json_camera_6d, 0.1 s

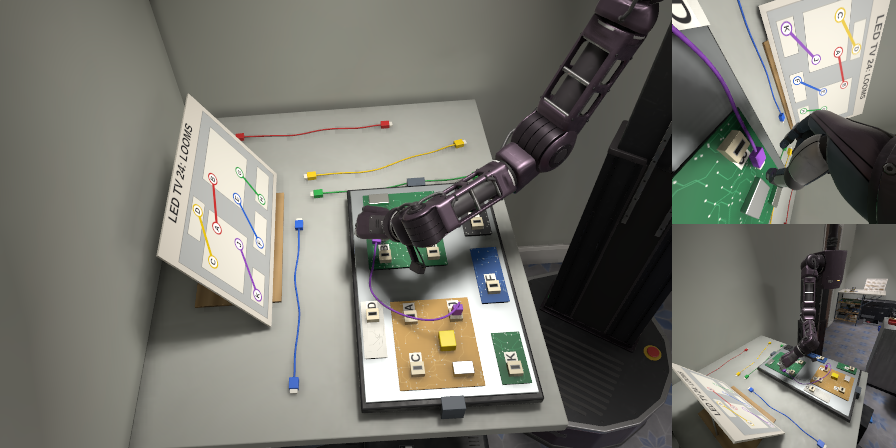R 79 13 1205, 13 1 99, -99 -4 13, 19, tips 12 18 105, 13 61 105, 5 36 62, -9 34 55, -18 33 50. Base. Camera 1040, -6 -62 -78
{"arm": {"position": [0.079, 0.013, 1.205], "rotation": [-0.043, 0.999, -0.008, -0.990, -0.042, 0.132], "gripper": 0.019, "thumb": [0.012, 0.018, 0.105], "index": [0.013, 0.061, 0.105], "middle": [0.005, 0.036, 0.062], "ring": [-0.009, 0.034, 0.055], "little": [-0.018, 0.033, 0.050]}, "base": [0.000, 0.000, 0.000]}

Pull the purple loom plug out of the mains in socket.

{"arm": {"position": [0.081, 0.026, 1.214], "rotation": [-0.063, 0.998, 0.017, -0.980, -0.065, 0.187], "gripper": 0.018, "thumb": [0.012, 0.017, 0.105], "index": [0.013, 0.061, 0.106], "middle": [0.005, 0.037, 0.062], "ring": [-0.009, 0.034, 0.054], "little": [-0.017, 0.032, 0.050]}, "base": [0.000, 0.000, 0.000]}
